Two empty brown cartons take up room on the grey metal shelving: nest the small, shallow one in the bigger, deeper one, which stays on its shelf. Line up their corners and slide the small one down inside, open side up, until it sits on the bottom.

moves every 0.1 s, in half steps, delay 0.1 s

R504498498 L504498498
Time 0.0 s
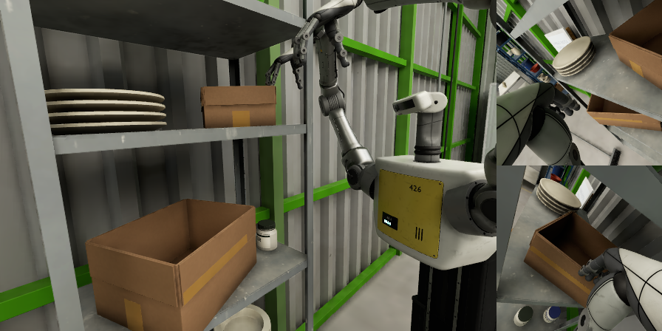C509 R537464495500600500403500475104t509490633i525612635m507613635r489613631e599478548 L546463410500600500597500525104t509510633i525388635m506387635r489387631e614456350

R515498506499500502500 L502498504503502502500t501496501i500504501m500504500r500504500
R531498519497500505500 L498498513505508506500t501493501i500507501m500507500r500507500
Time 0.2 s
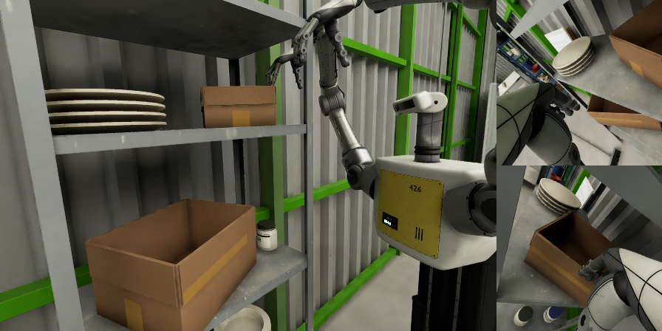C509 R538464496500600500403500475104t509490633i525612635m507613635r489613631e599478549 L546463410500600501597500524104t509509633i525389635m506388635r489388631e613456350

R548498536493498507500 L493498527509514509500t502490500i500510500m500510500r500510500
R562498548490498508500 L490498539512520511500t502490500i500510500m500511500r500511500
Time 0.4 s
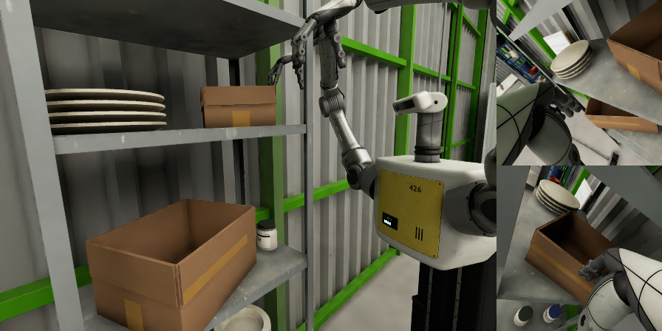C509 R541464498498600498403498475104t509490633i525612635m507613635r489613631e600479551 L545463412498600503598502521096t510505634i525393636m506393635r489392631e613457350

R563500549491498506500 L486500548515524513500t502490500i500510500m500511500r500511500
R551500538492498504500 L480500552517526514500t502490500i500510500m500511500r500511500
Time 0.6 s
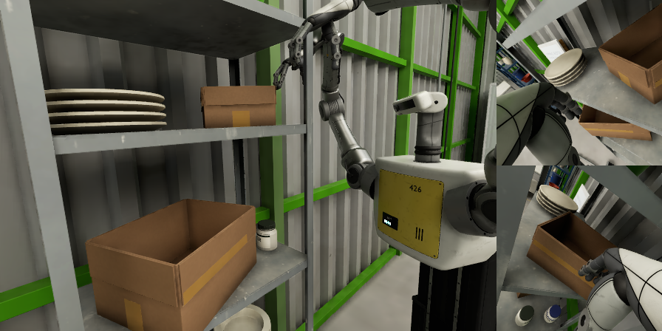C509 R547464503495600494403494475104t509490633i525612635m507613635r489613631e601484556 L543463416494600507599504514082t511498634i525400636m506399635r489399631e612457349

R534500521496498502500 L478500553519528515500t502490500i500510500m500511500r500511500
L476500549520528514500t502490500i500510500m500511500r500510500e478512489
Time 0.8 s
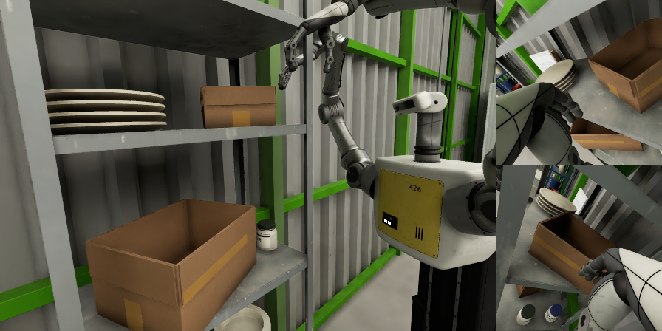C509 R551464507493599491404491474104t509490633i525612635m507613635r489613631e602488560 L541463423491599513599509505070t512492634i525407636m506406635r489406631e610458348

R505498496 L477500550520528514500t501496500i500504500m500505500r500505500
L478498553519528515500t501497500i500504500m500504500r500504500
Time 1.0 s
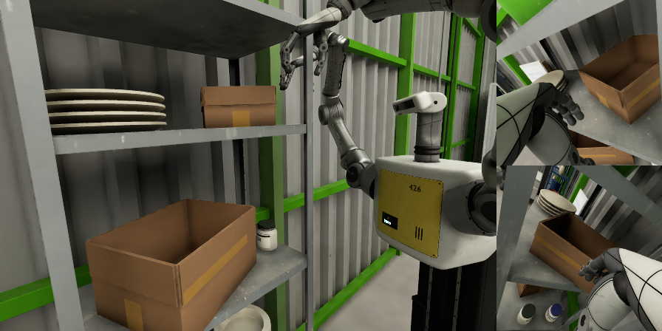C509 R552464507493599491404491474104t509490633i525612635m507613635r489613631e602489561 L538463429488597520599513496057t513486634i525413636m506413635r489412631e607460347

L480498557517530517500t500501500i500501500m500501500
R504498501 L480500559517530517500t500493499i500505499m500503499
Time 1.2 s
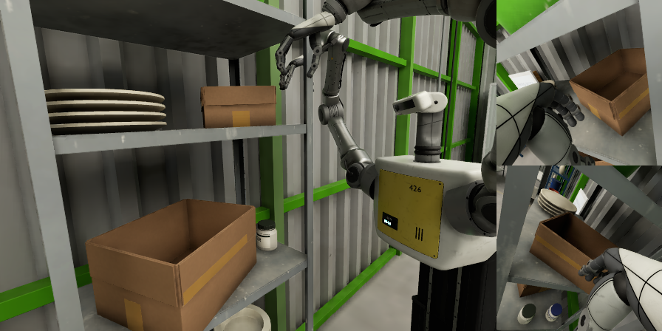C509 R552464507494599492404492474104t509490633i525612635m507613635r489613631e602489561 L535463434485595528597519487055t513485634i525414636m506414635r489414631e605461346

L480500559517530517500t500499500i500501500m500501500
L480502557517530517500t500496500i500503500m500501500e462520495
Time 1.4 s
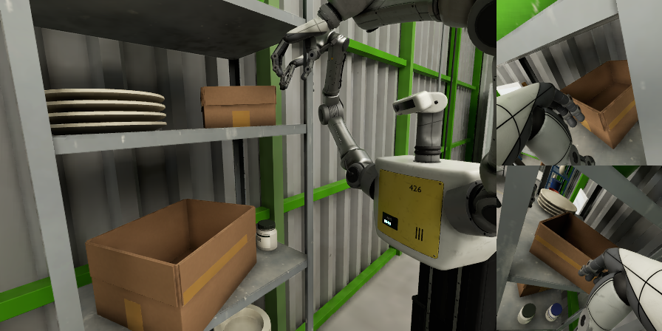C509 R552464508494599491404492474104t509490633i525612635m507613635r489613631e602489561 L532463443482592536593527476050t513482634i525416635m506416635r489415631e599464345

L480502549517528514500t500501500i500499500m500499500e465520498
L482500543515526513500
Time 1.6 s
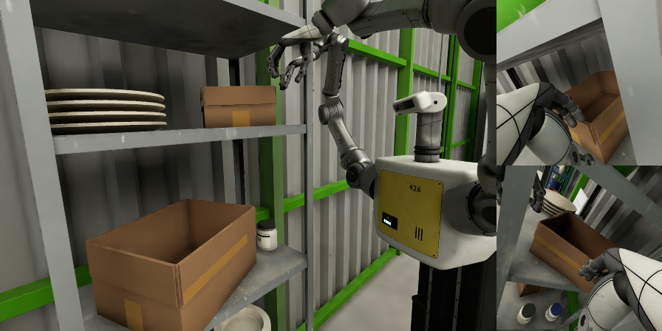C509 R552464508494599492404492474104t509490633i525612635m507613635r489613631e602489561 L530463449482589543589533469050t513482634i525417636m506416635r489415631e596466345

L486500537511522512500t500501500
L492500529510516510500
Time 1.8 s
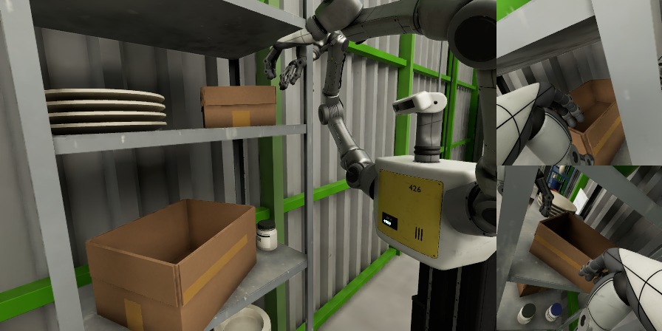C509 R552464507494599492404492474104t509490633i525612635m507613635r489613631e602489561 L528463452482587547585537464051t513483634i525416635m506415635r489415631e594467345

L497500518507510507500
L501500506503504502500
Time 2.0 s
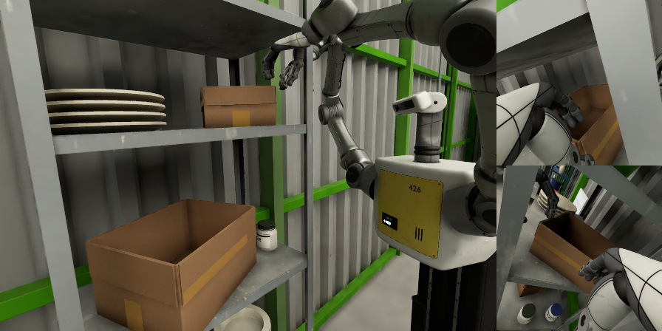C509 R552464507494599492404492474104t509490633i525612635m507613635r489613631e602489561 L527463455482585550582541461052t513483634i525416635m506415635r489415631e591469345

hold
hold
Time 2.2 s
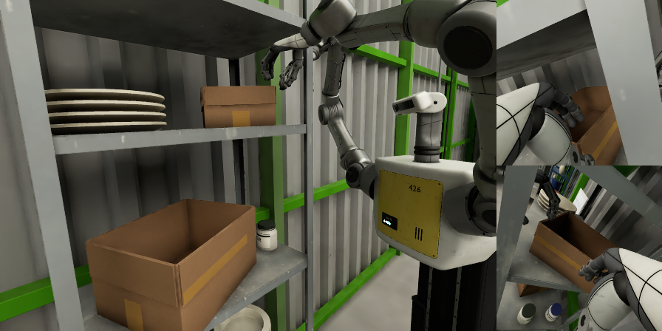C509 R552464507494599492404492474104t509490633i525612635m507613635r489613631e602489561 L527464456482584550582541460052t513483634i525416635m506415635r489415631e590469345

hold
L504498498
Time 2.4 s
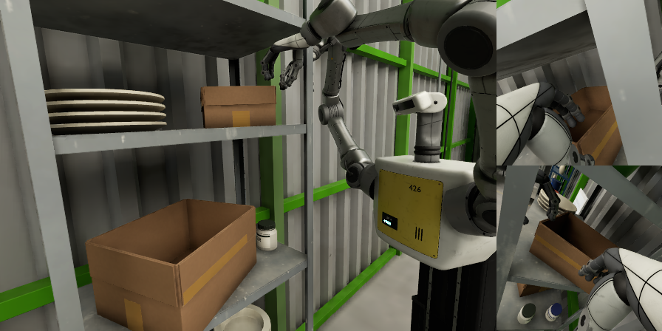C509 R552464507494599492404492474104t509490633i525612635m507613635r489613631e602489561 L527464456482584550582541460052t513483634i525416635m506415635r489415631e590469345

hold
R507496497 L507496497
R508496496
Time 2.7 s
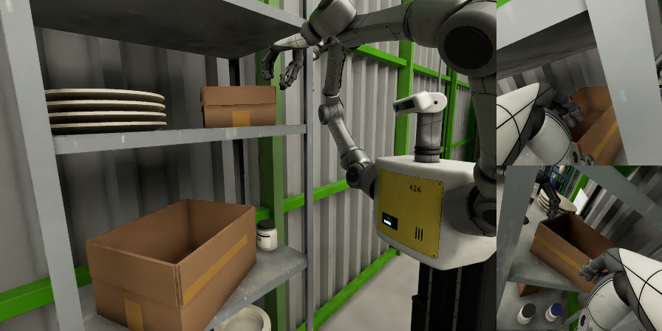C509 R552464507494599492404492474104t509490633i525612635m507613635r489613631e602489561 L527464456482584551582541460052t513483634i525416635m506415635r489415631e590469345

hold
hold
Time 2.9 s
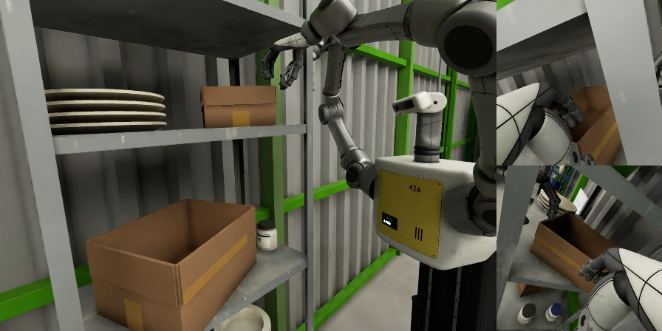C509 R552464507494599492404492474104t509490633i525612635m507613635r489613631e602488561 L527463456482584550582541460052t513483634i525416635m506415635r489415631e590469345

hold
L490500515
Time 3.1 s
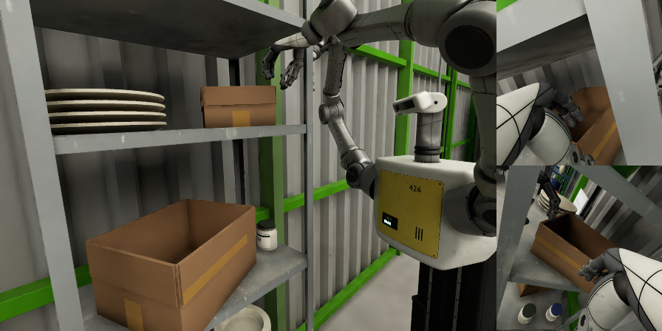C509 R553463507494599492404492474104t509490633i525612635m507613635r489613631e602488561 L527463456482584551582541460052t513483634i525416635m506415635r489415631e590469345

L475504532
L467512540
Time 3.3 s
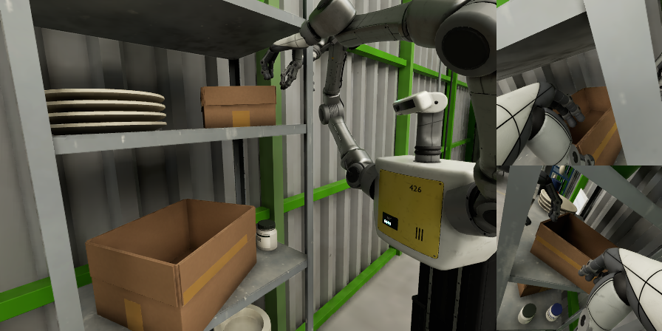C509 R553463507494599492404492474104t509490633i525612635m507613635r489613631e602488561 L525464459482584550582541460052t513483634i525416635m506415635r489415631e588469349

L471522538
L485536521502498501500e489504509
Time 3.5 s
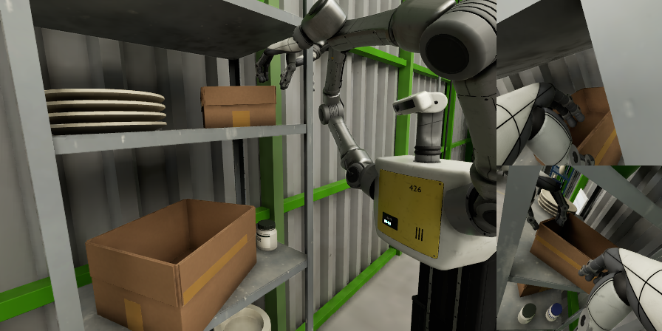C509 R552464507494599492404492474104t509490633i525612635m507613635r489613631e602488561 L522465462482585550582541460052t513483634i525416635m506415635r489415631e587469351

L498544503e497504490
L507546493e497508483
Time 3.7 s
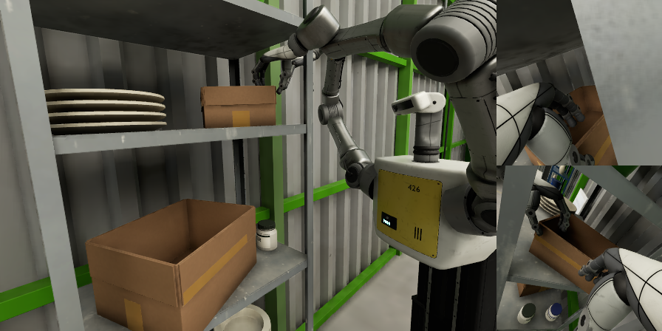C509 R552464508494599491404492474104t509490633i525612635m507613635r489613631e602488561 L520471465481584550582542461052t513483634i525416635m506415635r489415631e585470351

L507542493e495510487
L503526495
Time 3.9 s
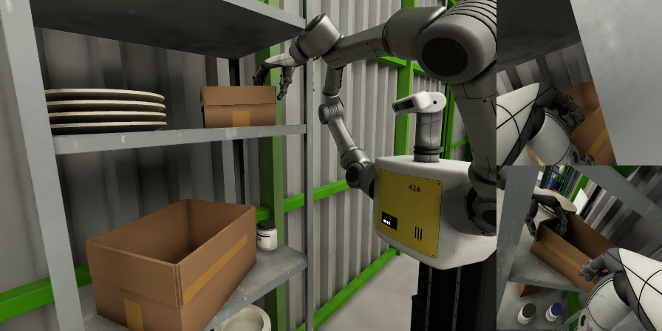C509 R553463507494599492404492474104t509490633i525612635m507613635r489613631e602488561 L520474464481584551582542461052t513483634i525416635m506415635r489415631e585470350

L502510501
hold
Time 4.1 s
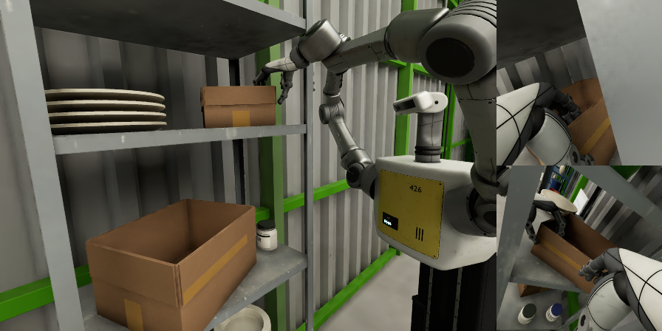C509 R553463507494599492404492474104t509490633i525612635m507613635r489613631e602488561 L520476464481584551582542461052t513483634i525416635m506415635r489415631e585471349

hold
hold
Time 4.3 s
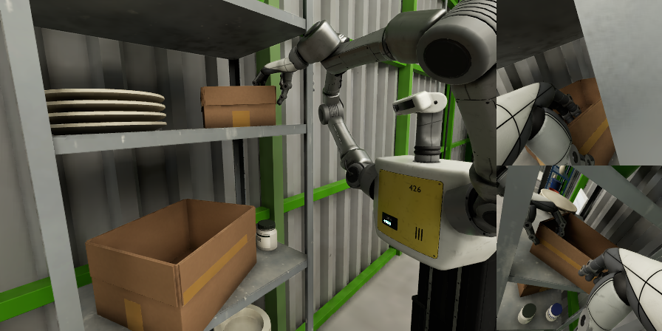C509 R552464507494599492404492474104t509490633i525612635m507613635r489613631e602488561 L520477464481584551582542461052t513483634i525416635m506415635r489415631e585471350

hold
L506496492
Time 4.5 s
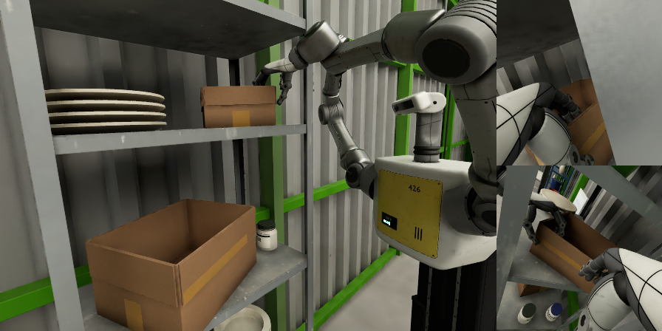C509 R552464507494599492404492474104t509490633i525612635m507613635r489613631e602488561 L520477464481584551582542461052t513483634i525416635m506415635r489415631e585471349

L506496492
hold
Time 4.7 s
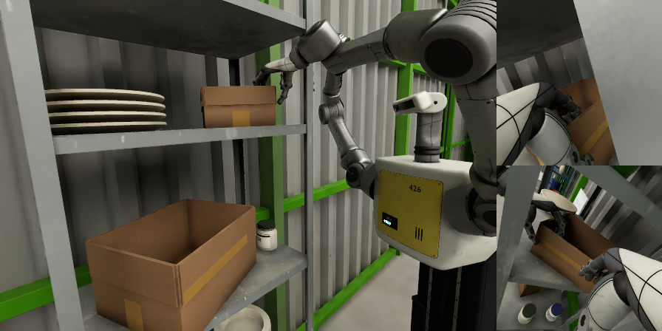C509 R553463507494599492404492474104t509490633i525612635m507613635r489613631e602488561 L520476464481584551582542461052t513483634i525416635m506415635r489415631e585471349

hold
hold
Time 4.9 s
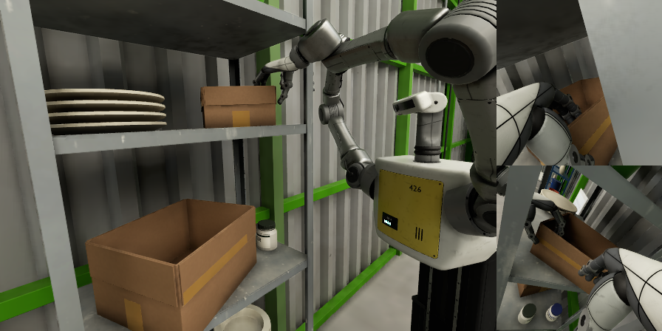C509 R552463507494599492404492474104t509490633i525612635m507613635r489613631e602488561 L520476463481584551582542461052t513483634i525416635m506415635r489415631e585471349

hold
Lt500498500i500502500m500502500r500502500
